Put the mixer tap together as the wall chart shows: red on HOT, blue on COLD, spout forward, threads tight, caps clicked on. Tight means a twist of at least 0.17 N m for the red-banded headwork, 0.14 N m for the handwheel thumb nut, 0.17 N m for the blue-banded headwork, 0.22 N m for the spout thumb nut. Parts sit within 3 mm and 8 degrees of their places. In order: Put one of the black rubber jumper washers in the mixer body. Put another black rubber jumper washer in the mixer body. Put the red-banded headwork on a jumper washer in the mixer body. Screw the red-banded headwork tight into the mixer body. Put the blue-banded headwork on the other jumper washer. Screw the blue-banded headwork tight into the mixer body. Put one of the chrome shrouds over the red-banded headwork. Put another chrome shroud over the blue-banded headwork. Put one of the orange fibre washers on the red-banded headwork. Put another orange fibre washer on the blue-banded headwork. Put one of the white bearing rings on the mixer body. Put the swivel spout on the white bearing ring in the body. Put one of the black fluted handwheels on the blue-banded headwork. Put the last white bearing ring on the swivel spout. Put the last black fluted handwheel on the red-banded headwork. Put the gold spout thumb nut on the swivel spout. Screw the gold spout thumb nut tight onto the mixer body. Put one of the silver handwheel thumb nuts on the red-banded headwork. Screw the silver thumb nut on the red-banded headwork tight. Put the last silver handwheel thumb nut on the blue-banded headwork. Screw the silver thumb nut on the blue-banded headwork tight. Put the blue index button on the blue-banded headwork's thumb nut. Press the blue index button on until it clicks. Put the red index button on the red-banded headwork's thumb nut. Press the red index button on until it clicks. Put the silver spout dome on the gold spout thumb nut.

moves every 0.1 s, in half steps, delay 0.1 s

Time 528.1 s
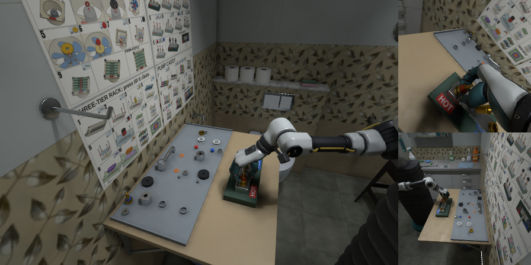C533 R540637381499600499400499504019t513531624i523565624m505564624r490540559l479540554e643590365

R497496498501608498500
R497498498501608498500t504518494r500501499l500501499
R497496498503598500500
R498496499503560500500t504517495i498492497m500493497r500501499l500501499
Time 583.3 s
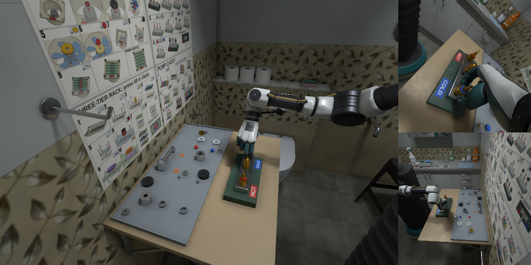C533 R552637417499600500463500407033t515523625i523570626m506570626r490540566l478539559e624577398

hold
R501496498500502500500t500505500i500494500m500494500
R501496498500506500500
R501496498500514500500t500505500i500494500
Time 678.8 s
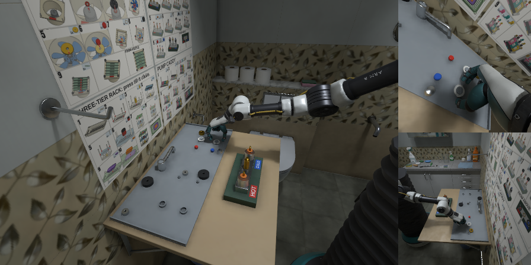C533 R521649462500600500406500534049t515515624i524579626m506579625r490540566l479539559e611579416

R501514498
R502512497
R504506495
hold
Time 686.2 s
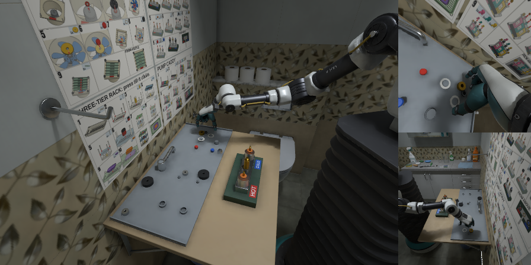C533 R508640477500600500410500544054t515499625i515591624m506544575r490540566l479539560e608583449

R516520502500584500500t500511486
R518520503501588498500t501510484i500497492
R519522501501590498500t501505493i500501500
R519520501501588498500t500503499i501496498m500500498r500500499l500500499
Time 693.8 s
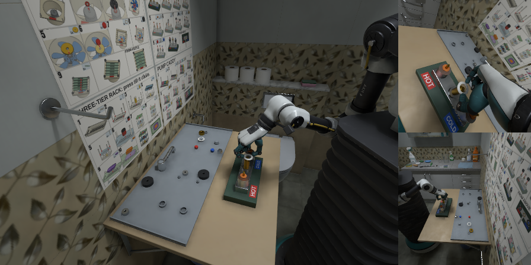C533 R546629400500600500402500482018t517524606i517569608m506545564r490541558l479541552e645604411

R500508497
hold
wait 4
R497500498
hold
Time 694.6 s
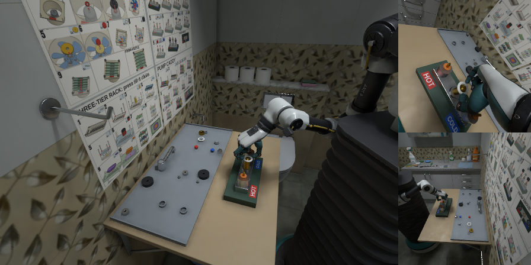C533 R546631399500600500402500482018t517524606i517569608m506545564r490541558l479541552e646603411

hold
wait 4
Ri501495497r500501499
hold
R498498499
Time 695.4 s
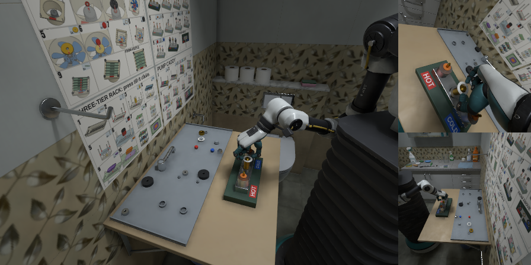C533 R546631399500600500402500482018t517524606i517569608m506545564r490542558l479541552e645604411

R497498500
R496498502
R497500500
R498502499
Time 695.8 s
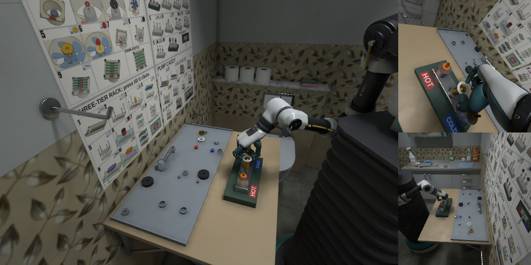C533 R545631400500600500402500482018t517524606i517569607m506545564r490542557l479541552e645603412

R500504497
R501504498
R501504498
R500506497
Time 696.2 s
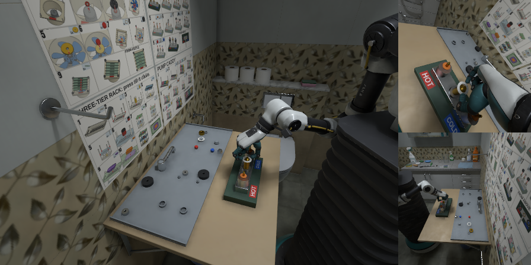C533 R545632400500600500402500482018t517524606i517569607m506545564r490542557l479541552e645603412

R500510497
R500516497
R500526497
R498528496t500502500i500496499
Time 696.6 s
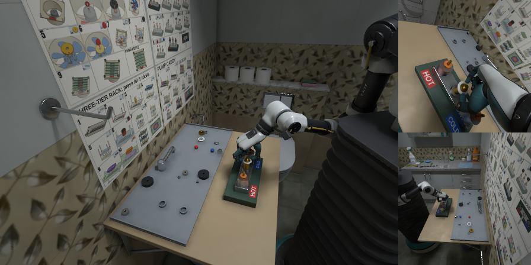C533 R545635400500600500402500482018t517524606i517569607m506545564r490542557l479541552e646603412

R498528496i500497499m500499502r500500501l500500501
R500526497r500499502
R500522497m500499504l500500502
R501522496r500500502
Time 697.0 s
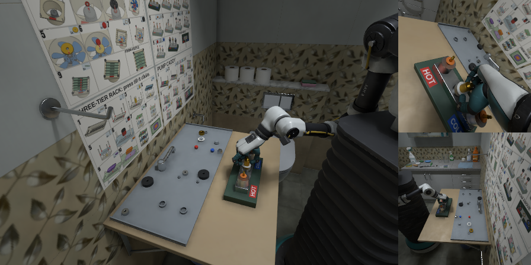C533 R545640400499600500402499482018t517523607i517568607m506545563r490542559l478541553e647603411

R502518494500500497500t500503498i500498500r500500501
R502516494t500504498m501500505
Ri500497500m501500504r500500499l501500499
Rt500505498r500501498
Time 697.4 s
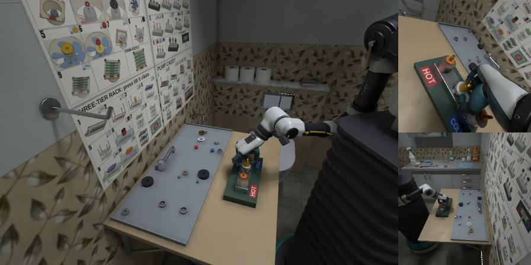C533 R545640401499600500402499482018t517523607i517567607m506545562r490541560l478541554e647603411

Rm500499503l500500498
R503512492m500499503
R503508492r500500499
R503502492
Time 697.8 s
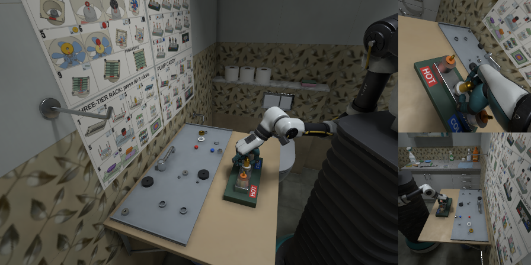C533 R545640401500600500402500482018t517523607i517567608m506545561r490542558l478541552e646603412

R503494492
R502488494
R502480494
R499474494
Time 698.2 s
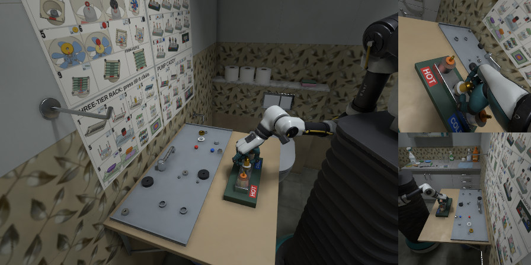C533 R545639400501600500402501482017t516524607i517568608m506544564r490542558l478541552e647603412

R499474494
R498474496
R498474496
R498478496
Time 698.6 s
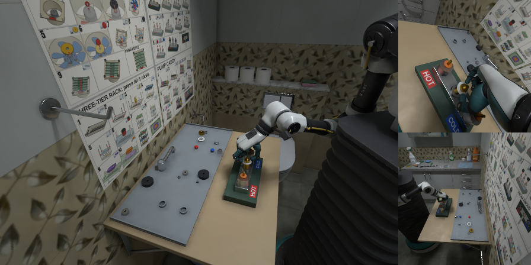C533 R545634400500600500402500482017t516524607i517568608m506544564r490542558l478541552e646603412

R498482496
R500486497
R500490497
R500494497t501502499i501497498
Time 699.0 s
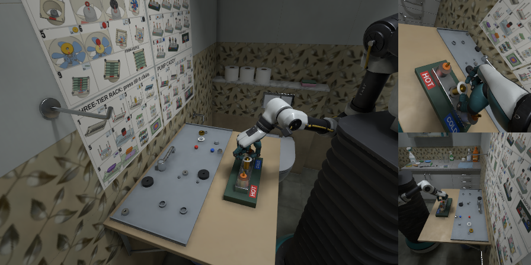C533 R545631400500600500402500482017t517524607i517568608m506544564r490542558l478541552e645603412

Rt501501499m500500502r500500501l501500501
Rt500501499r500500502l501500502
Rm500500503r500499502
hold
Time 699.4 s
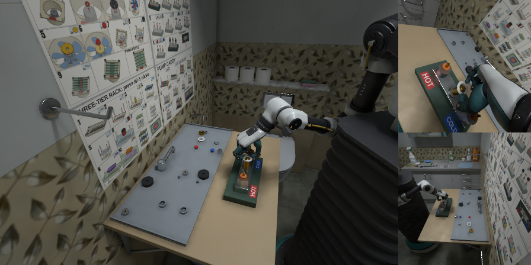C533 R545631400500600500402500482017t518524607i517569608m506544566r490542559l479541554e645603412

hold
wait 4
R500500500
hold
R500502497
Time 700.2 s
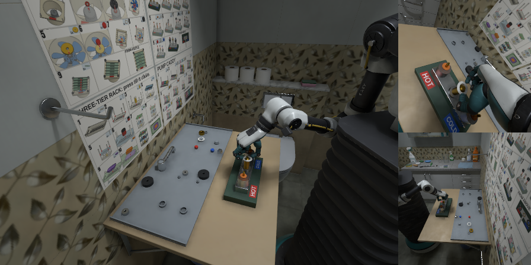C533 R545631400500600500402500482017t517524607i517569608m506544568r490541560l479541554e645603413

R500504497
R500504497
R501504498
R500506497
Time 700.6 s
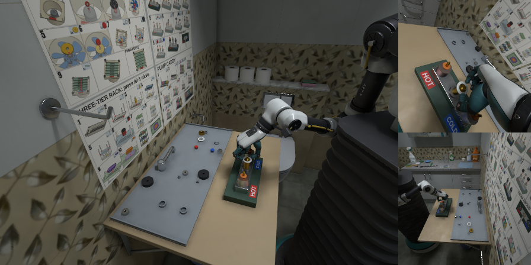C533 R545632400500600500402500482017t517524607i517569608m506544568r490541560l479541554e645603412

R500508497
R500512497
R500522497
R498532499
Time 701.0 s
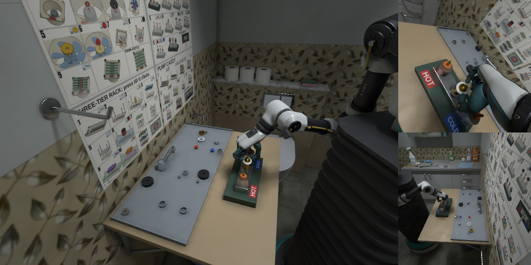C533 R545633400500600500402500482018t517524606i517569607m506544568r490541560l479541554e646603412

R498534499t500502499
R501532498t500503500i500498501m500500499
R502522497i500497500r500501499l500500499
R505520496t500503500i500497500m500500501r500501498
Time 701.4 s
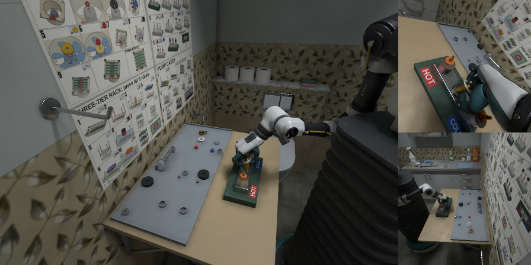C533 R545640401500600500402499482014t517527606i518565607m506545564r490541560l479541554e647603412

R504518495t500503499m500499501l500500498
Rt500503499i500498500
R504508495t500503499i500498500
Ri500498500r499500499l500501500
R498498499500500500500
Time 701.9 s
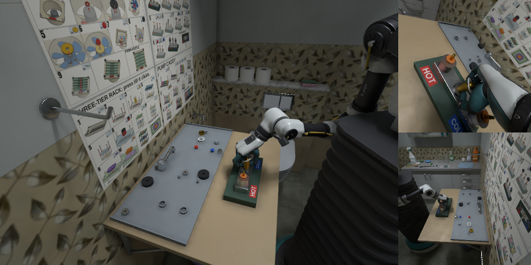C533 R545641401500600500402500482010t517529606i518562607m506545564r490542558l478541552e647603412

Rt501503499
R498500496
hold
Rt500502499
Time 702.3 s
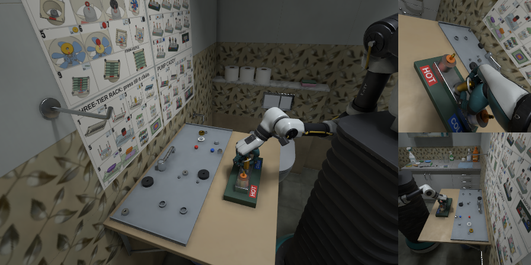C533 R545641401500600500402500482008t517530606i518561607m506545564r490542557l478542552e647603412

R496500495t500501499
Rt500500499
R496500495501500498500t500498500i500501500
Rt500496500i500504500
Rt499494500i499507500m500500501r500500501
Rt496483504i497517503m500500503r500500503l501498503
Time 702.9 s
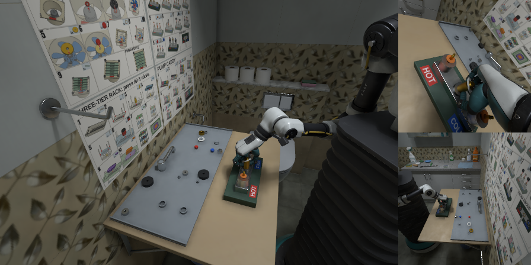C533 R545641401500600500402500482010t517528606i518563607m506544564r490542557l478542552e646603412

Rt498487503m500500509r500500504l500499503
Ri498511503m500500510r500500504l501497504
Rr500500503l501498503
R501502496m501501507l501499503
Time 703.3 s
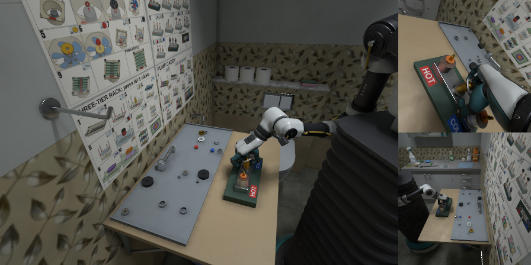C533 R544641401500600500402500482033t515514609i515579610m506544568r490542561l478540555e646603412

R501496496m501501508r500500502
R501486496m500501509
R499470494m500501509l500500501
R498454496r500499501l500500501
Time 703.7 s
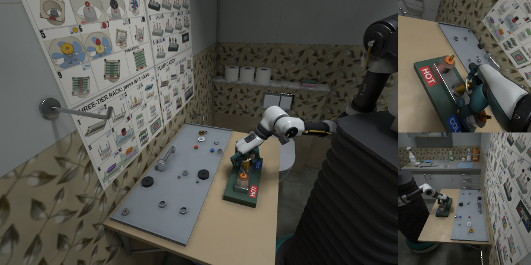C533 R545639401500600500402500482034t515513609i515580611m507544576r490542564l479539558e646603412

R498438499m500499498
R498432499m500499495r500499501
R498442499m500499494r500499501
R498458499
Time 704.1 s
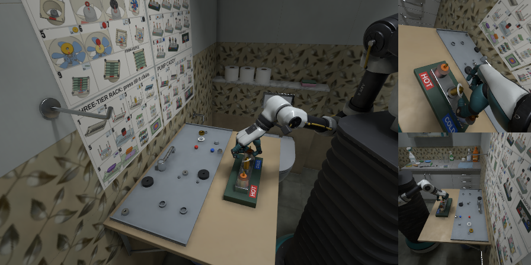C533 R545628400500600500402500482034t515513609i515580611m506544578r490541565l478539559e643603414

R500478497
hold
hold
hold
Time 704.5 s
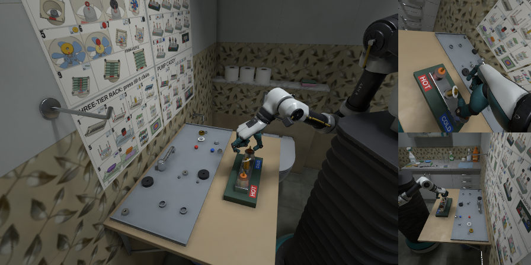C533 R545623401500600500402500482034t515513609i515580611m507544574r490540566l478539559e641603415

Rt500499501i500502502m499500501
Rt502495508i501508509m499501513
Rt503487513i504517514m498517537
Rt498480512i504521510m499540547
Rt498480506i507513505m501555535
Rt499487501m502548515
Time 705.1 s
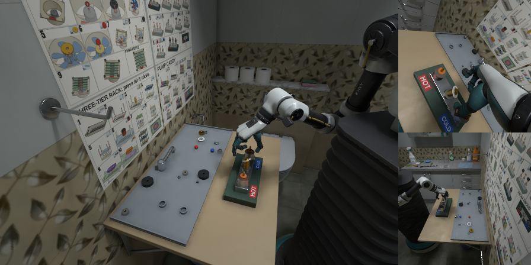C533 R544623401500600500402500482062t517501622i518598624m505557610r490540566l478539559e641603415

Ri504502501
Rt500498500i502503500m500512500
Rm500504500
hold
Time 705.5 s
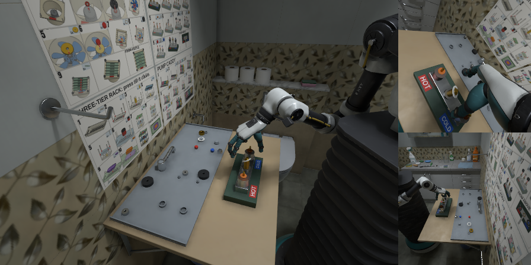C533 R544623401500600500402500482096t516488623i523605624m506605625r490540566l478539559e641603415

hold
hold
B501504500
B504515500
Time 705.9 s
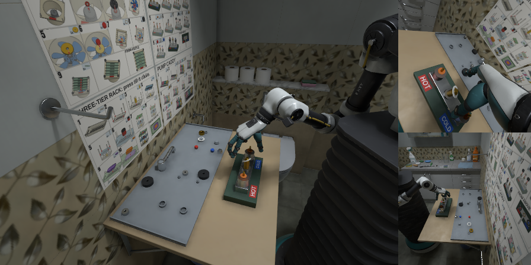C533 R544623401500600500402500482096t515488623i524604625m506606625r490540566l478539559e641603415

B508530500
B512543500
B514552500
B514555500
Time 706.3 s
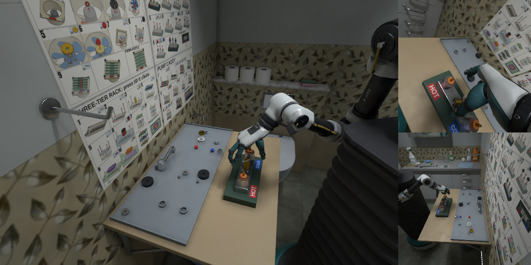C533 R543622386500600500402500482096t515488623i524604625m506606625r490540566l478539559e640604401

B514552500
B512544500
B509534500
B505519500
